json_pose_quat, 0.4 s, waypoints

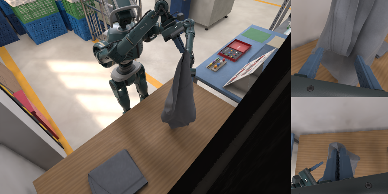R 571 -82 1470, 66 -1 -75, 8 -99 8, 3. L 571 24 1142, 52 -78 -35, -83 -55 1, 60. Base. Camera 937 -690 1945, -47 44 -76, 72 69 -5
{"right": {"position": [0.571, -0.082, 1.470], "rotation": [0.024, 0.935, 0.051, 0.351], "gripper": 0.003}, "left": {"position": [0.571, 0.024, 1.142], "rotation": [0.272, 0.724, -0.386, 0.503], "gripper": 0.060}, "base": [0.000, 0.000, 0.000]}

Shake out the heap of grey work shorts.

{"right": {"position": [0.571, -0.081, 1.470], "rotation": [0.024, 0.934, 0.051, 0.353], "gripper": 0.001}, "left": {"position": [0.576, 0.000, 1.135], "rotation": [0.239, 0.753, -0.360, 0.496]}}
